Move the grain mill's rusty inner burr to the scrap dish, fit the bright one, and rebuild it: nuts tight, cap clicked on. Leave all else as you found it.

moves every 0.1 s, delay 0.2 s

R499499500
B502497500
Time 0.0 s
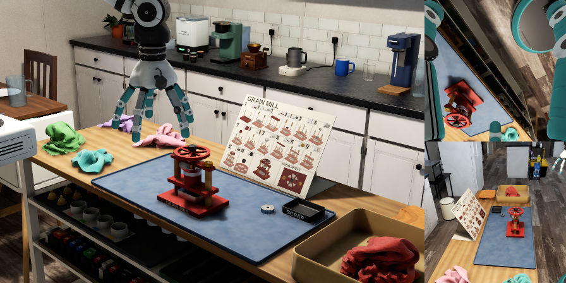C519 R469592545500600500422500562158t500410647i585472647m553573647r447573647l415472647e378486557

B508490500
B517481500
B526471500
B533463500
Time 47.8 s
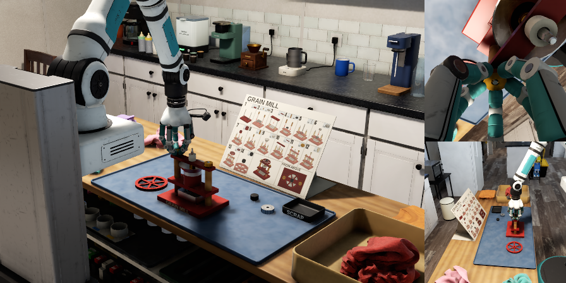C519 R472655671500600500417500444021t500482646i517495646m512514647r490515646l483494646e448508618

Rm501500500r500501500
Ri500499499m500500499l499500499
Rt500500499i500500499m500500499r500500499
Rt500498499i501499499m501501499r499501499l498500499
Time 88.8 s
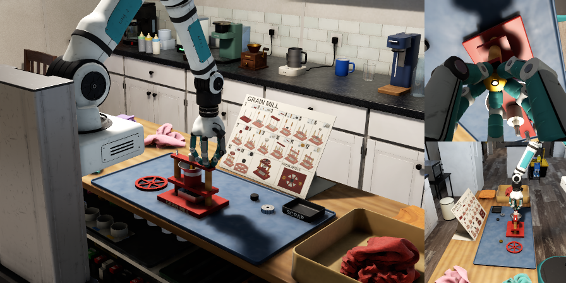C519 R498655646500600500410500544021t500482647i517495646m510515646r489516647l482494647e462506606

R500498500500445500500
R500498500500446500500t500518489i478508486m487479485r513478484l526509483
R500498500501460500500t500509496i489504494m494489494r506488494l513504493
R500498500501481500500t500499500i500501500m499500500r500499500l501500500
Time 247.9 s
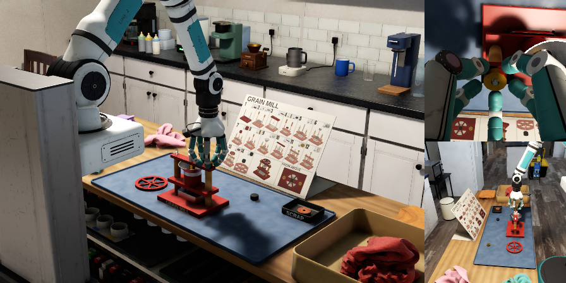C519 R498655646500600500488500599033t500475646i524492646m515520647r486520646l476492646e462506606

R500499499500447500500
R500500499500446500500
R500500498500446500500
R500499498500447500500
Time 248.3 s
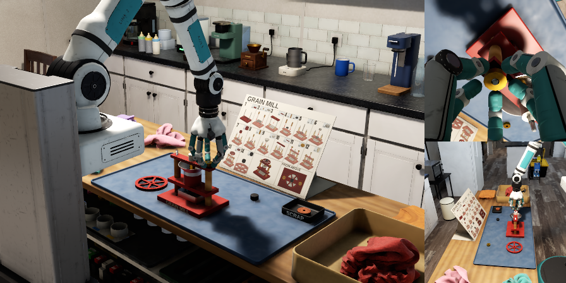C519 R498655646500600500421500561033t500475646i524492646m515520647r486520646l476492646e462506606

R500499499500447500500
R500499499500446500500t500503500i497501500m497496499r502498500l503501500
R499499499500446500500t500504500i496501500r502497500l504502500
R500499499501458500500t500504500i496501500m497496500r502496500l504502500
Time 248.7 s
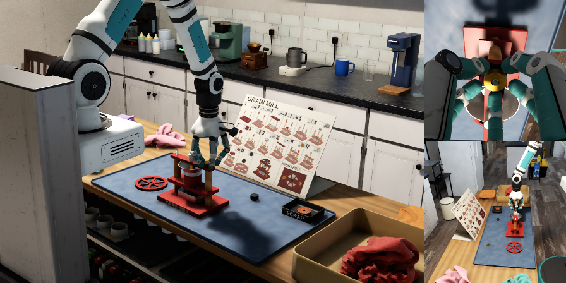C519 R498655646500600500401500486033t500475646i524492646m514520647r486520646l476492646e462506606

R500499498501480500500t500504500i496501500m497497500r502496500l505502500
R500499498500495500500t500500501i496501500m501500500r503496500l505501500
Rt500499500i495502500r500501500l505501500
Rt500504498i496501498m497495498r503496498l505501498
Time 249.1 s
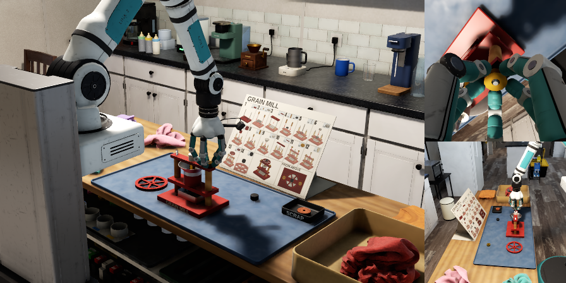C519 R498655646500600500418500442025t500479647i520493647m511517647r487516647l481494647e462506606

R500500499500512500500t500511495i487504492m491487493r509488492l514504492
R500500498500533500500t500517491i478507485m486480486r514481486l522507485
R500499498500548500500i478508486m486481486r514481486l522507485
R500499499500553500500t500513493i483507489m489484489r510484489l519506488
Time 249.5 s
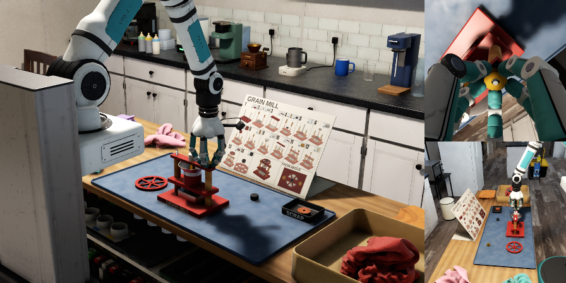C519 R498655646500600500415500447023t500480646i518494647m511516646r489515647l483494647e462506606

R500499498500554500500t500516492i479508487m487481487r512481487l522506486
R500499498500554500500t500517490i477509485m485479485r513479485l524507484
R500499498500554500500
R500499498500554500500m486479484
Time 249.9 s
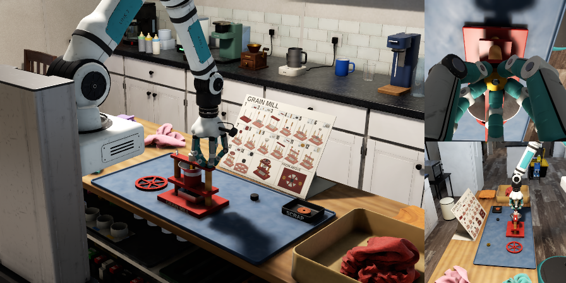C519 R498655646500600500404500528021t500481646i517494646m511515646r490515646l483495646e462506606

R500499499500553500500t500517490i478509485
R499499499500553500500
R499499499500554500500
R500499499500554500500
